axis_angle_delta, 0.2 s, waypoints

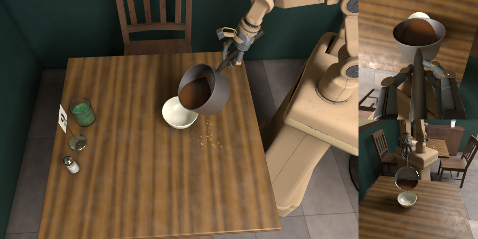R 206 -338 304, 22 -21 -95, -72 -70 -1, 8, tips 0 -13 122, 10 14 123, -10 5 123. Camera 857 -145 1032, -45 -26 -86, -50 86 0

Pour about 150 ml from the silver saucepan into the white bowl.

position: 0.5 -0.5 0.6; rotation: 0.65 0.76 0.03 1.4; gripper: 0.0; thumb: 0.0 2.2 -1.3; index: 0.0 -2.0 -0.9; middle: 0.0 -1.4 -0.8
